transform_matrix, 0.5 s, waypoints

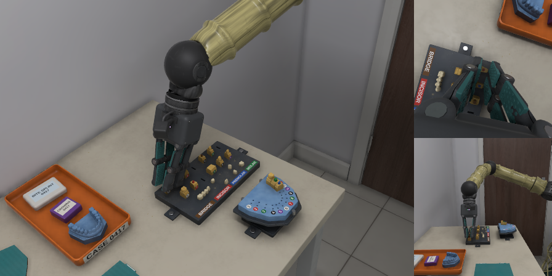R 817 -246 45, 24 30 -93, 79 -62 0, 15. Base. Camera 687 355 635, 6 -77 -63, -100 -3 -6
matrix: 0.570 0.786 0.237 0.817 0.728 -0.618 0.297 -0.246 0.380 0.003 -0.925 0.045; gripper: 0.015
base: 0.000 0.000 0.000

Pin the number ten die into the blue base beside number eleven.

matrix: 0.518 0.828 0.216 0.809 0.766 -0.561 0.313 -0.243 0.380 0.003 -0.925 0.085; gripper: 0.010
